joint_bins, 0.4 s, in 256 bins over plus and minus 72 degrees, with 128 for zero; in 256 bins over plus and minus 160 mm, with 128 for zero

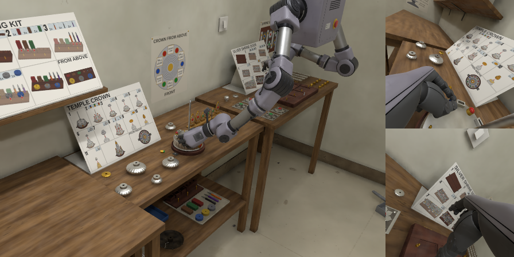R joints -34 8 138 149 63 -155, 309 -282 187, 12 -37 -92, 92 -30 25, 96, tips 15 -12 123, 26 105 124, 5 106 125, -16 106 122, -40 102 103. L joints -37 42 70 -99 -18 -120, 296 561 78, 82 -21 -54, -13 -97 19, 0, tips 16 -36 125, 21 -49 125, 5 -44 71, -11 -41 63, -27 -38 57. Torso joints 660. Base. Camera -662 1714 888, 55 -71 -45, -77 -63 5

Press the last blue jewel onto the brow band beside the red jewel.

128 128 128 128 128 128 255 128 128 128 128 128 128 128 128 128 128 128 128 128 128 128 129 128 127 126 128 130 0 128 128 128 128 128 128 128 128 128 128 128 128 128 128 128 128 128 128 128
